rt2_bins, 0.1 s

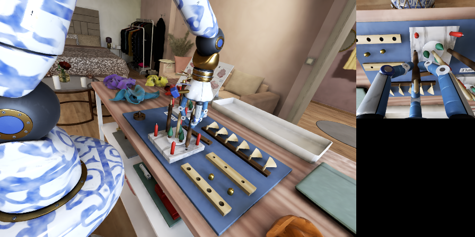R 462 23 149, 0 1 -100, 49 87 1, 9, tips 0 -12 146, 12 7 146, -10 6 146. Base. Camera 129 -324 408, 54 70 -47, 82 -55 14

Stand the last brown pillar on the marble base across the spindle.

0 128 128 126 128 128 128 255 128 128 128 128 128 128 128 128 128 128 128 128
